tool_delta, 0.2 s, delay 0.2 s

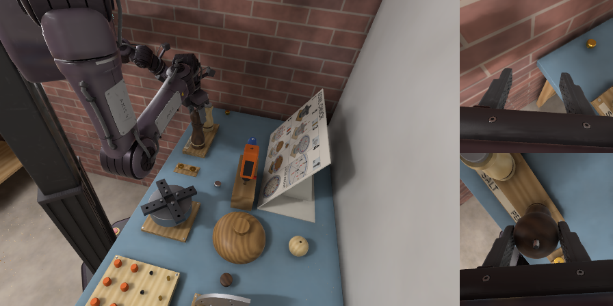R -81 517 758, 15 98 15, 72 0 -69, 52. L -187 522 1037, 58 67 47, 64 0 -77, 59. Base. Camera 680, 5 67 74, 100 -8 0

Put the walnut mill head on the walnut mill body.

R499499502500500500519 L500500500 B500500500
